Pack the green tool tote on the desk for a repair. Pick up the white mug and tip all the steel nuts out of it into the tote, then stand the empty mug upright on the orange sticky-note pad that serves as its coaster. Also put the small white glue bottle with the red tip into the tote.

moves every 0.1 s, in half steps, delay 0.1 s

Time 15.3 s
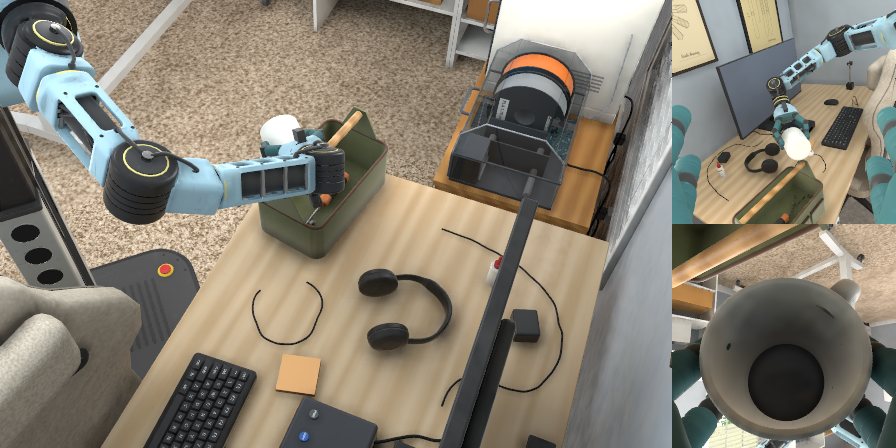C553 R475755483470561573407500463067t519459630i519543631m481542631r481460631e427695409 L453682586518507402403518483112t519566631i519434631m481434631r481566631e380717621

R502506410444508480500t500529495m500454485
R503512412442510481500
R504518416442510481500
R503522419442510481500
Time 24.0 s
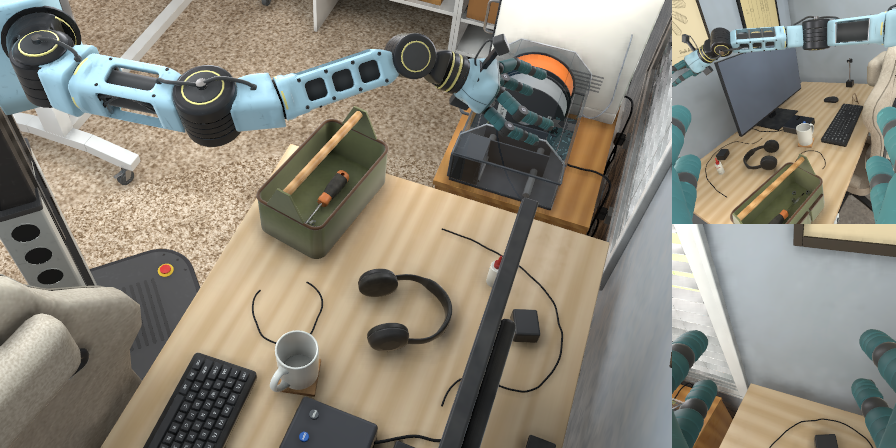C553 R575701456592539492491500400094t519445631i519555631m481555631r481445631e450688440 L453688586518507402403518483112t519566631i519434631m481434631r481566631e380722621

R500560496e502552506 L498558496e495552504
R501564497e502554506 L498562496e494554502
R501558497e502550506 L498558496e494552502
R499552498e502546506 L498552496e497548503
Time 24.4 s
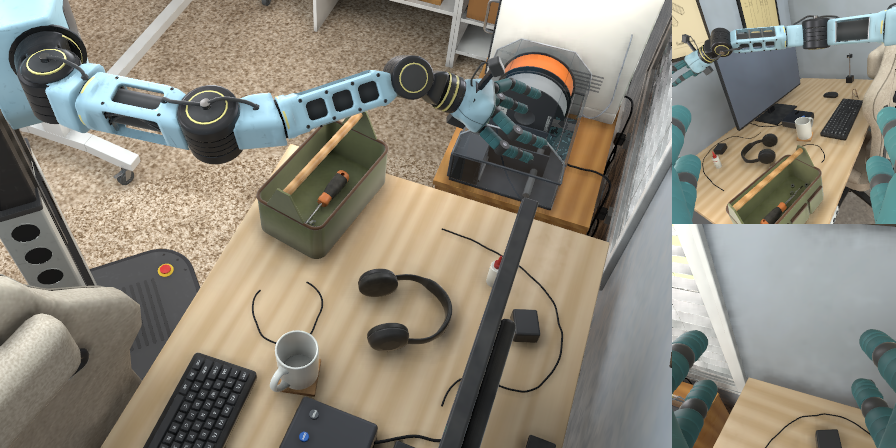C553 R575712456592539492491500400094t519445631i519555631m481555631r481445631e450698440 L453699586518507402403518483112t519566631i519434631m481434631r481566631e379731621

R498548496e502546506 L498548496e498546505
R500548496e502548506 L498548496e498548505
R500554496e503550507 L498554496e497550503
R501552497e503548507 L498552496e497548503
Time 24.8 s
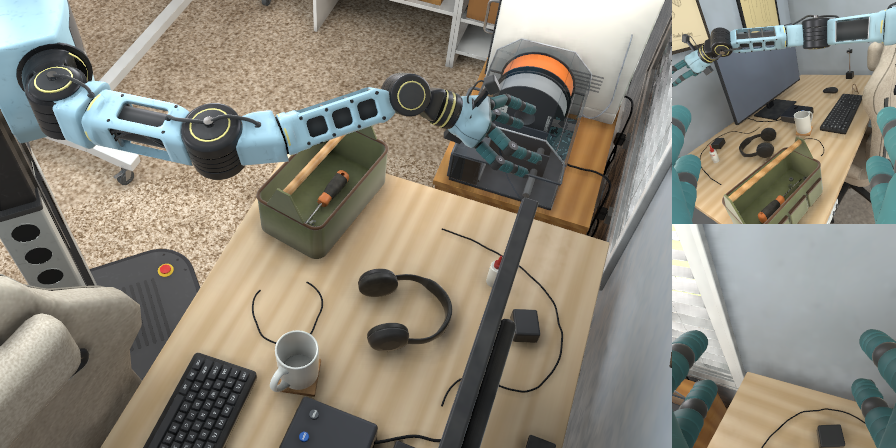C553 R574719456592539492491500400094t519445631i519555631m481555631r481445631e450707440 L453706586518507402403518483112t519566631i519434631m481434631r481566631e379740621

R501550497e502546506 L498550496e497546503
R501548497e502544506 L498546494e497544503
R498548496e502542506 L498546494e497544503
R498548496e502544506 L498546496e497544503
